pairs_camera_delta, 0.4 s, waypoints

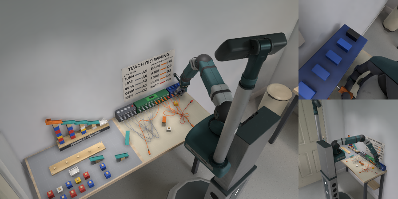R 207 -27 2012, -57 66 48, 67 4 74, 0, tips 19 36 106, 21 56 109, 7 45 63. Base. Camera 1449, 1 -70 -71

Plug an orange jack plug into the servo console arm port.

position x=-2 y=-4 z=+2 rotation rx=+0.0 ry=+0.2 rz=+0.2 thumb thumb_x=+1 thumb_y=+15 thumb_z=-8 index index_x=+1 index_y=-15 index_z=-11 middle middle_x=+0 middle_y=+0 middle_z=+0 | base forward=+0 left=+0 turn_left=+0.0
